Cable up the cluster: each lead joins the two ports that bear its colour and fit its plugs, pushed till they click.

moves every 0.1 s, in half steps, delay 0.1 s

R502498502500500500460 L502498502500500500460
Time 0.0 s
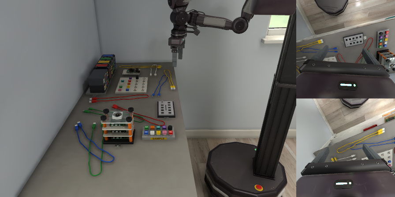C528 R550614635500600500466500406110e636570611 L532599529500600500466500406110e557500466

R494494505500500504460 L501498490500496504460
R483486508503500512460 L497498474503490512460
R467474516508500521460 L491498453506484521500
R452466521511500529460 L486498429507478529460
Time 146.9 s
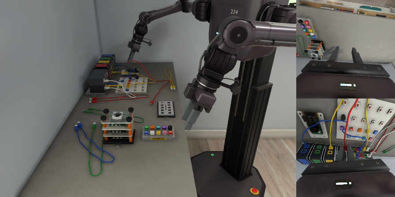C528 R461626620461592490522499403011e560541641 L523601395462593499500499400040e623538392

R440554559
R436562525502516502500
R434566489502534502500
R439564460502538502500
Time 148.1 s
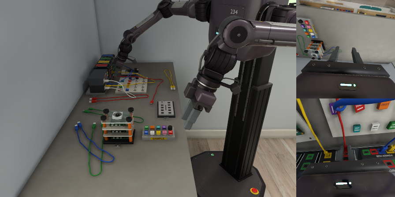C528 R436652618460592501497500400011e525545627 L523601396462593499500499400040e623538392

hold
R502496498
hold
hold
hold
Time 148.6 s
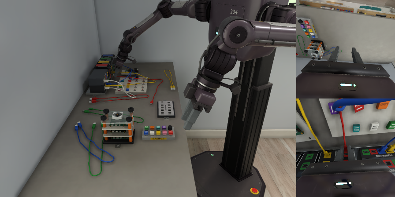C528 R436652618460592501497500400011e525545627 L523601396462593499500499400040e623538392

R500496500500502502500
R496494500
R494492499
R492494499
R492496499
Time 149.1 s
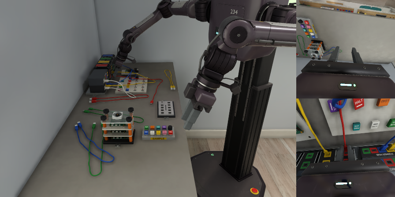C528 R434651618459591502496500400011e525545626 L523601396462593499500499400040e623538392

R492498501
R492498501
R490496499
R486496500
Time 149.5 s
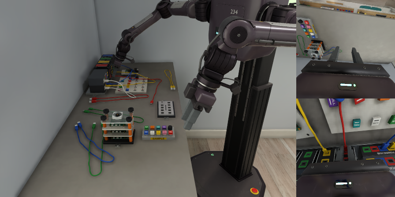C528 R433651618460591501496500400011e523545625 L523601395462593499500499400040e623538392

R482496500
R478498500e482498486
R474498501
R478498500
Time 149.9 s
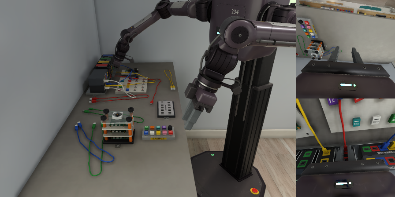C528 R432651618461592502496500400011e521545623 L524601395462593499500499400040e623538392

R474498501
R470498501
R466498502
R496504502500500500500
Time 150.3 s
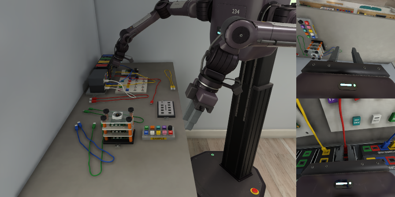C528 R431651618462593502497500400011e519545621 L524601395462592500500499400040e622538392

hold
hold
hold
hold
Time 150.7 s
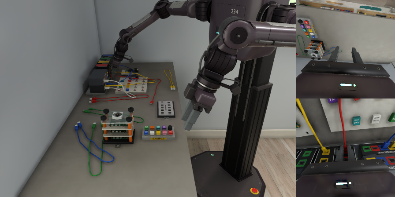C528 R431651618463593502497500400011e520545623 L523601395462593499500499400040e623538392

hold
R498504500
R504504500
hold
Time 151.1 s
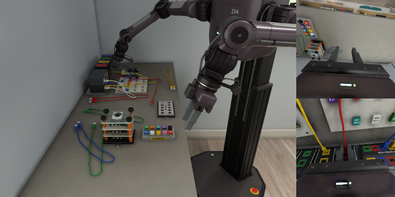C528 R431651618462593502497500400011e521545623 L523601395462593499500499400040e623538392

hold
hold
hold
R502498500500500500500
hold
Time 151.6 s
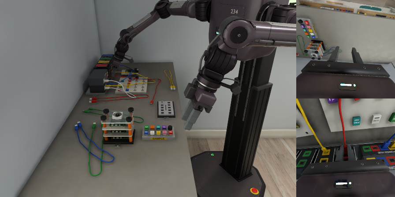C528 R431651618462592502497500400011e521545623 L523601395462593499500499400040e623538392

hold
hold
R502498500500500500510
R502498500500500500505
hold
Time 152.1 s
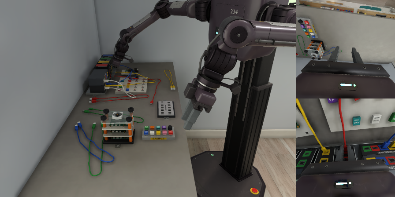C528 R431651618462592501497500400011e521545623 L523601395462593499500499400040e623538392

hold
hold
hold
R504496500
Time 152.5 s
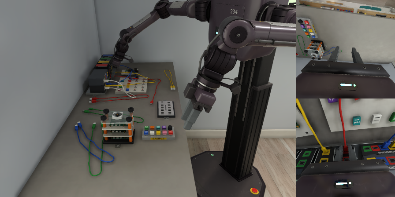C528 R431651618462592501497500400016e521545623 L523601396462593499500499400040e623538392

R512484501
R522466500500500498511
R533442488500492500500
R545424471500480500500
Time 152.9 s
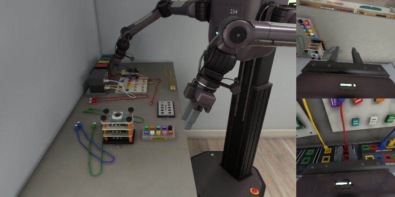C528 R434646618462593501497500400016e524544626 L523601396462593499500499400040e623538392

R555424452500466500500
R563436433500456500500
R568454420498452500500
R573472412498450500500
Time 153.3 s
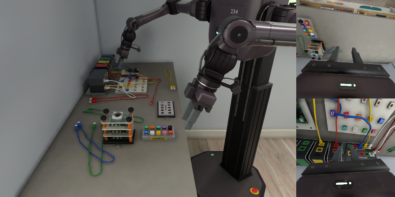C528 R448630604463592489529500404027e541542636 L523601396462593499500499400040e623538392

R577486409500452500500e531504511
R577492411498454500500e525506509
R577496411498452500500e517502506
R579500411498452500500e506500501
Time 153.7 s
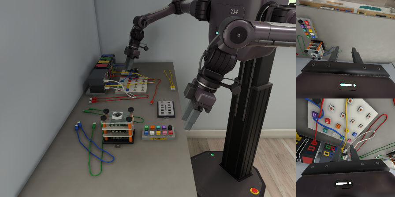C528 R465628584469592476562500421027e547543638 L523601395462593499500499400040e623538392

R577500411498454500500
R577500411498454500500
R577506411498456500500
R575512413498456500500
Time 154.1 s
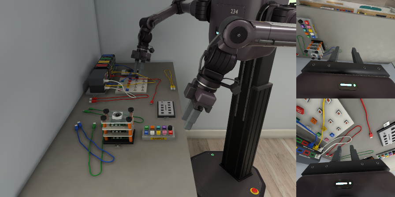C528 R480629567478592467583500444027e548542638 L523601395462593499500499400040e623538392

R573526416498458500500
R572540420498462500500
R559554433500468500500
R547568449500476500500
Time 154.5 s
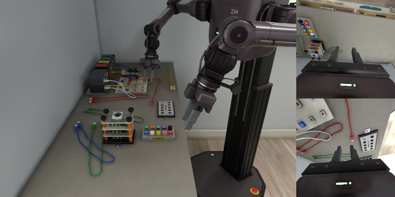C528 R496638547490592461597500474027e536542634 L523601395462593499500499400040e623538392

R529564471498486500500
R511548491
R504526502
hold
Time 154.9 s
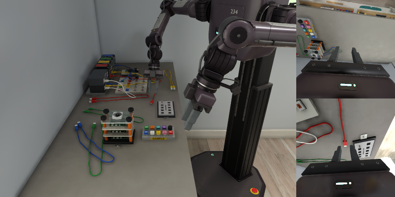C528 R500649543493591460598499480027e529544629 L523601395462593499500499400040e623538392

hold
hold
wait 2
R500498500
R498500500
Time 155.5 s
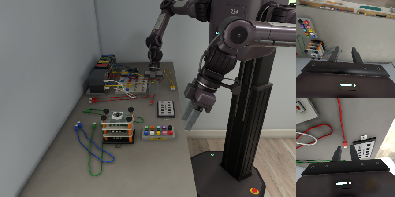C528 R500649543492591460598499480027e529544629 L523601395462593499500499400040e623538392

hold
hold
R499510494
R499522488
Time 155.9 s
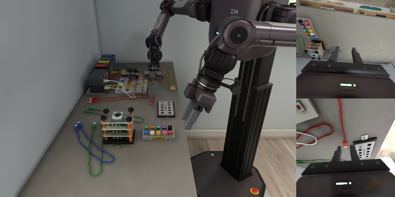C528 R500649543492591460598499480027e529544629 L523601395462593499500499400040e623538392

R498530484502502500500
R496532480e460510468
R496530484e465506470
R499526488
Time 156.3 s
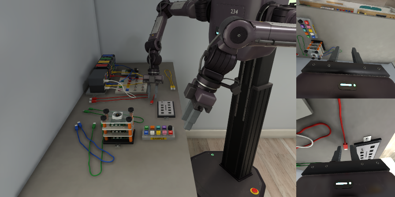C528 R499656539492592461598499479027e522546624 L523601395462593499500499400040e623538392

R503518494
R502510500
hold
R502502502500500500473
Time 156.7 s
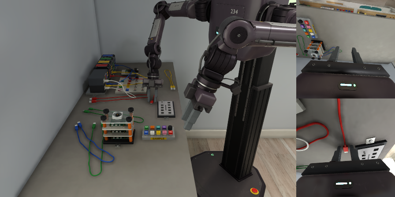C528 R498660537492591460598500479027e519547621 L523601395462593499500499400040e623538392

hold
hold
hold
hold
